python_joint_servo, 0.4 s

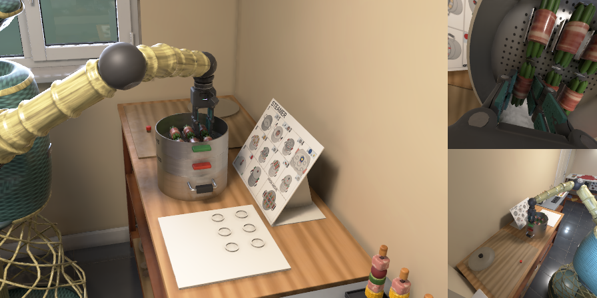R joints 126 17 61 95 -55 -72 -36, 720 67 195, 0 1 -100, -99 -17 0, 31. Torso joints 578. Base. Camera 598 -1535 927, 11 88 -45, 99 -11 3
arm.servo_j([2.202, 0.290, 1.058, 1.663, -0.960, -1.257, -0.622])
arm.gripper.move(0.031)
torso.move(0.578)
base.move(0.000, 0.000, 0.000)

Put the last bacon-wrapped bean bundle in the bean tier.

arm.servo_j([2.205, 0.289, 1.055, 1.667, -0.967, -1.253, -0.618])
arm.gripper.move(0.037)
